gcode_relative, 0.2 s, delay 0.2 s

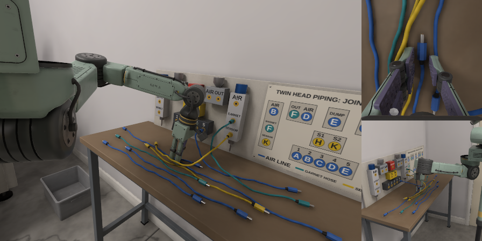R 633 8 26, -3 19 -98, 99 12 -1, 23. Base. Camera 166 -353 353, 76 58 -29, 63 -77 8

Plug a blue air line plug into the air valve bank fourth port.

G91 G1 X-6.5 Y-1.6 Z2.3 A0.0 B0.0 C-0.5 S33.6
